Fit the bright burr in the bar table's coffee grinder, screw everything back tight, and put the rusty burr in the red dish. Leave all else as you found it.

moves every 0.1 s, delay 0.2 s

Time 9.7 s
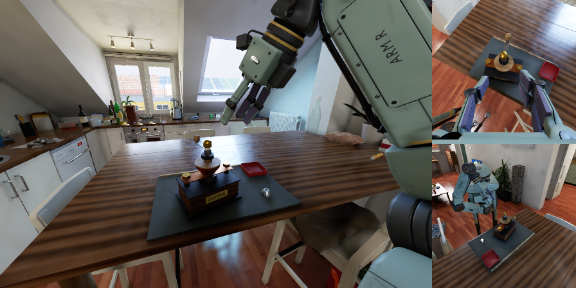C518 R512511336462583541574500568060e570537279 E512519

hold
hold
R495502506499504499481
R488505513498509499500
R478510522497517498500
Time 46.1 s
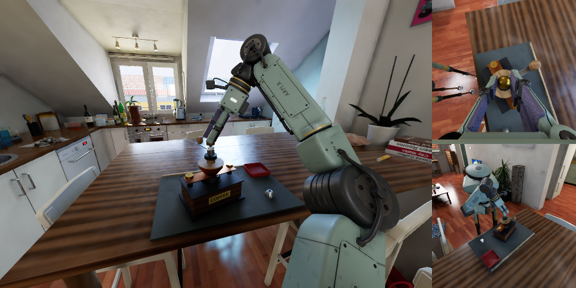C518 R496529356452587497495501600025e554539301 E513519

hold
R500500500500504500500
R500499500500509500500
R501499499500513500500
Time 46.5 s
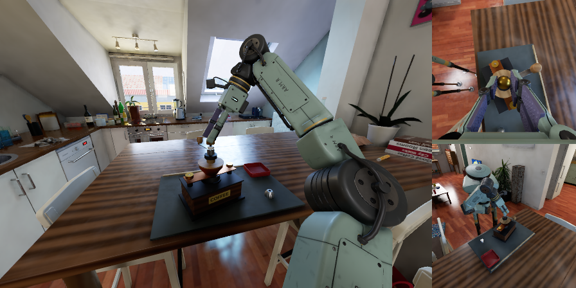C518 R496528356452587495491500600025e553537300 E513519

R501499499500515500500
R500498500500515500500
R499498500500515500500
R500499500500515500500e508498490
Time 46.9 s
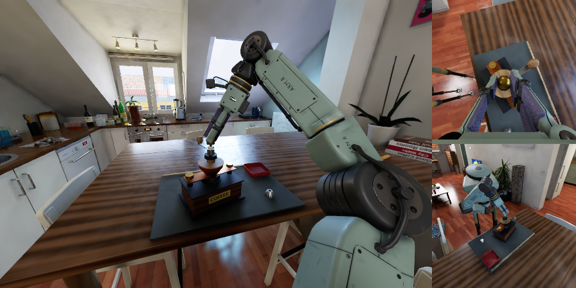C518 R496528356452588504508500600025e557536296 E513519

R501499499500515500500e508502494
R500498499500515501500
R500498500500515500500e505501495
R500498499500515500500e504503498
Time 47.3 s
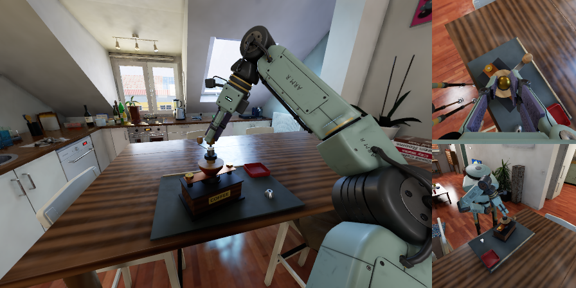C518 R496528356454588514530500596025e560536292 E513519

R500499500500515500500
R500499500500515500500e502500496
R500498499500515500500e501501500
R499498500500515500500
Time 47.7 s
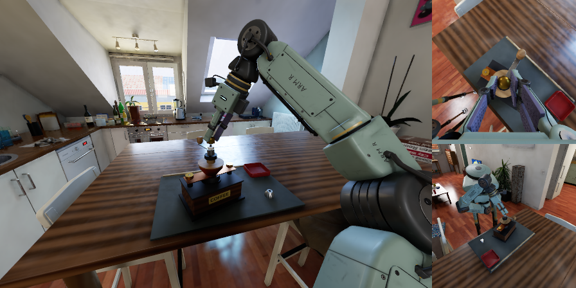C518 R496527356458587524551500586025e562536289 E513519

R501497500500514500500
R506492502500508500500
R514486507
R528489515500500500500
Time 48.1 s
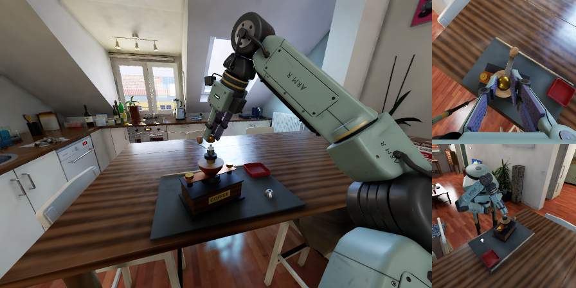C518 R496526356464588533568500573025e562535287 E513519

R541495521
R547503524
R548510524
R544518522
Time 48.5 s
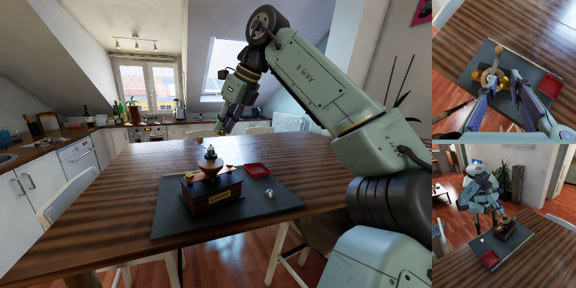C518 R507522362465587533570501572025e561534288 E513519

R539523520
R527528514
R513530507
R504539502
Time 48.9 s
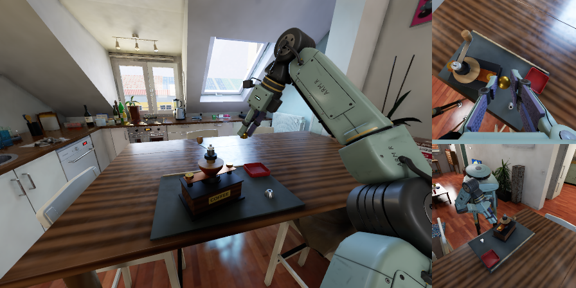C518 R526529371465587533570501572025e565539289 E513519

R501548500
R500554499e524530487
R500555499
R500553499
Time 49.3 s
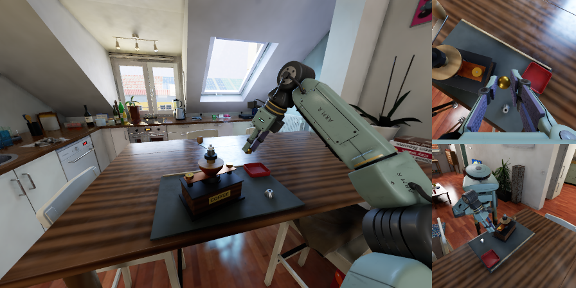C518 R530546373466588534570500571025e574550287 E513519

R500552500
R500540500
R500530499
R501518499
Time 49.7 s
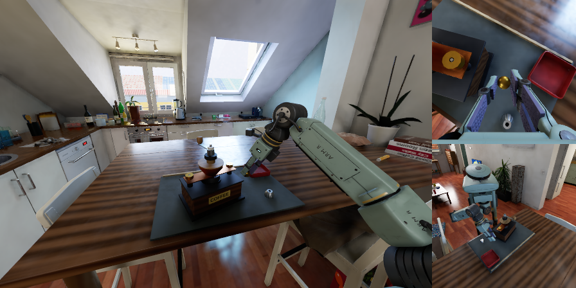C518 R530569373465587534570500572025e582563282 E513519

R500511500
hold
R500502500500500500515
hold
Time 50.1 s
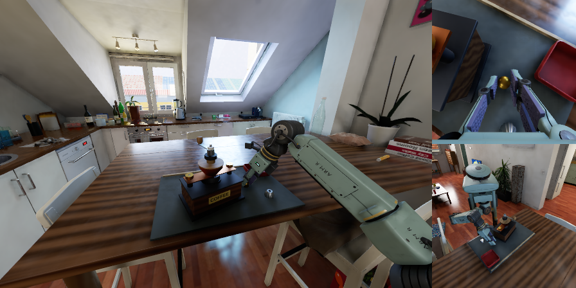C518 R530578373465587534570500572025e584569280 E513519

hold
hold
hold
hold
